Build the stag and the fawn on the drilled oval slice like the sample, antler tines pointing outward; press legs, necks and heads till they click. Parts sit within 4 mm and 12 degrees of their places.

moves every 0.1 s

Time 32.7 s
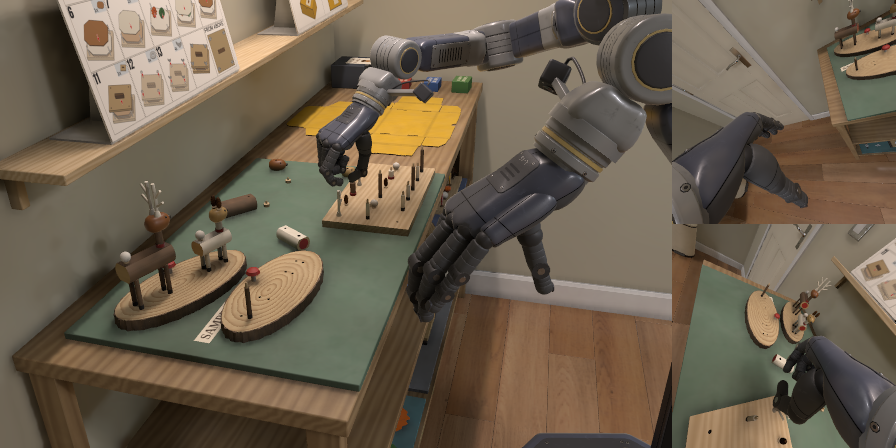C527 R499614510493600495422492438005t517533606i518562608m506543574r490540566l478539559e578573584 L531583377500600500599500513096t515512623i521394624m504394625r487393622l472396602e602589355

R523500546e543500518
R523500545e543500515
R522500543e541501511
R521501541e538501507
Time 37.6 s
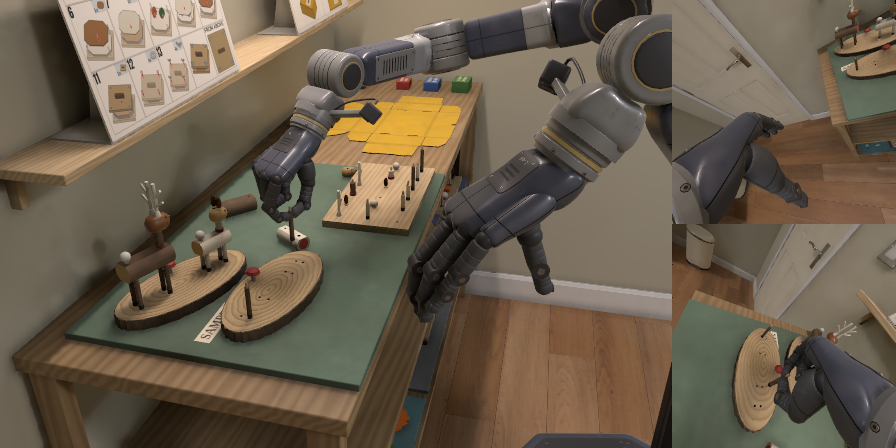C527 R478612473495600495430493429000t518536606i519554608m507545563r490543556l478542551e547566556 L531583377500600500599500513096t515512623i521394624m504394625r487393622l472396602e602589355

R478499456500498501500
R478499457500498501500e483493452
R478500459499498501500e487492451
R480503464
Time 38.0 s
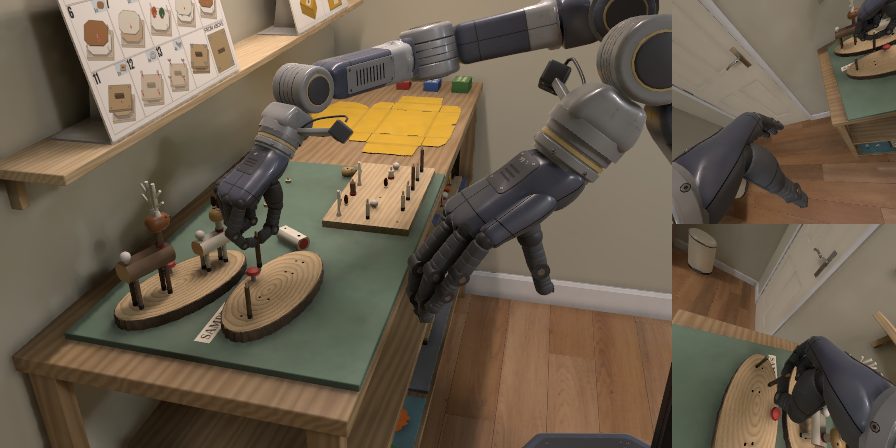C527 R466612451495600494432492427000t518536606i519554608m507545563r490543556l478542551e538563534 L531583377500600500599500513096t515512623i521394624m504394625r487393622l472396602e602589355

R485508471500499501500
R489513480500499501500
R493518488
R497519494
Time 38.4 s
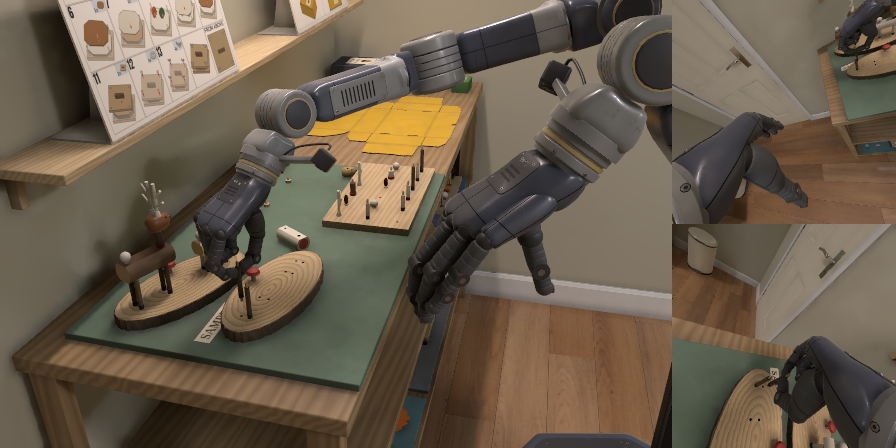C527 R461619442495600494433493426000t518536606i519554608m507545563r490543556l478542551e538564518 L531583377500600500599500513096t515512623i521394624m504394625r487393622l472396602e602589355

R499514499
R501507501
R502503501
hold
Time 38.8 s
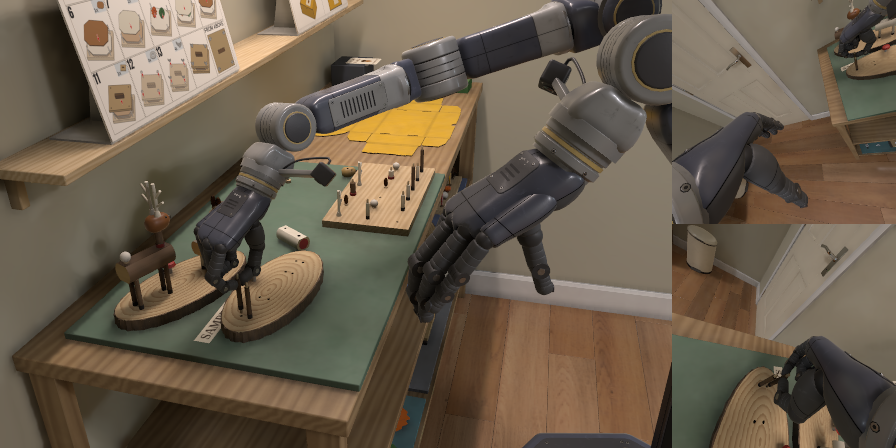C527 R461622442495600494433492426000t518536606i519554608m507545563r490543556l478542551e538566516 L531583377500600500599500513096t515512623i521394624m504394625r487393622l472396602e602589355

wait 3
R501498502
hold
R502498502
hold
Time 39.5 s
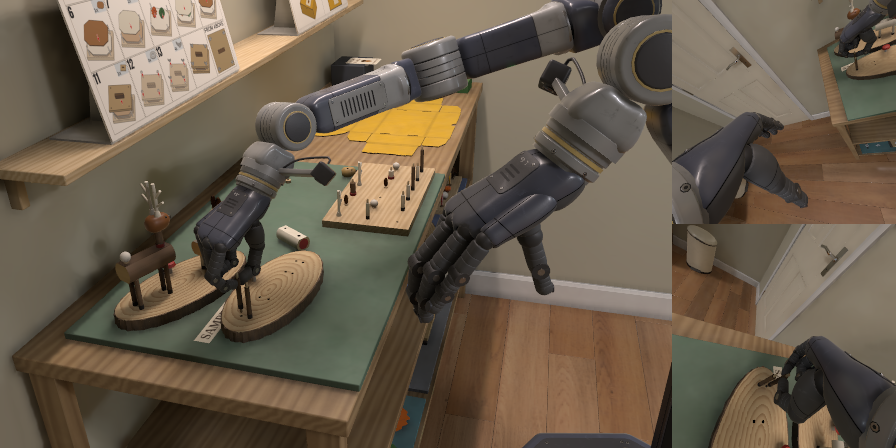C527 R461622442495600494433492426000t518536606i519554608m507545563r490543556l478542551e538566517 L531583377500600500599500513096t515512623i521394624m504394625r487393622l472396602e602589355

hold
hold
R501501501
R501502501
R501502500
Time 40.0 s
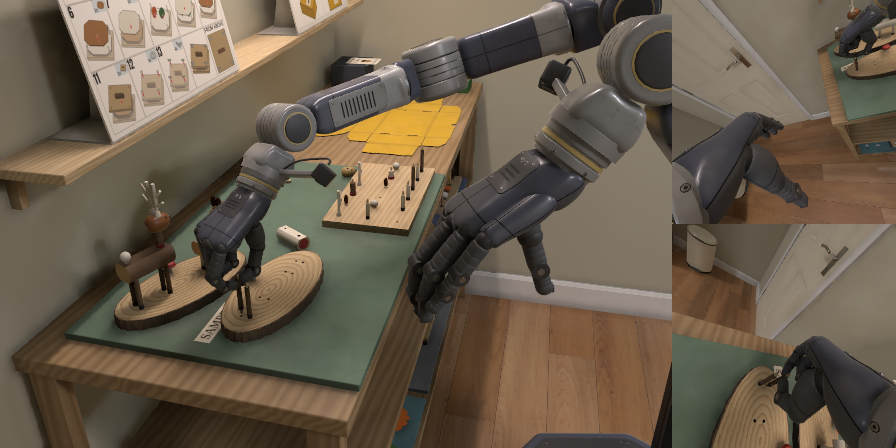C527 R461622442495600494433492426000t518536606i519554608m507545563r490543556l478542551e538567517 L531583377500600500599500513096t515512623i521394624m504394625r487393622l472396602e602589355

R500502500
R500503501
R500503501
R501502501
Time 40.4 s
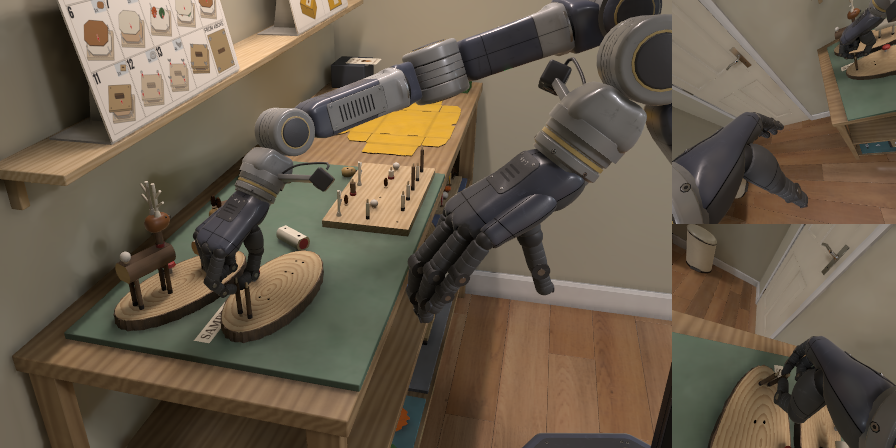C527 R460624442495600494433492426000t518536606i519554608m507545563r490543556l478542551e539567515 L531583377500600500599500513096t515512623i521394624m504394625r487393622l472396602e602589355

R502502501
Rt500504499i501495497
hold
hold
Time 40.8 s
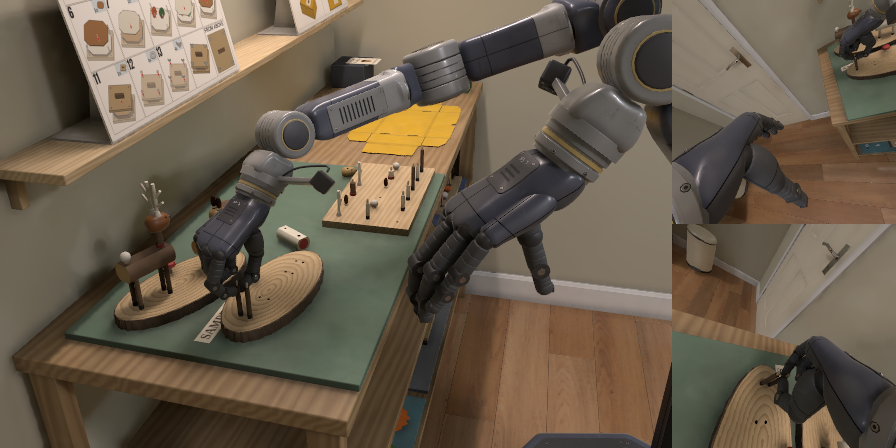C527 R460625442495600494433492426000t518536606i519554607m507545563r490543556l478542551e539568515 L531583377500600500599500513096t515512623i521394624m504394625r487393622l472396602e602589355

Rt500502499i500498499
Rt501500500i500500501
Rt501498500i500502500
Rt501497500i500503500
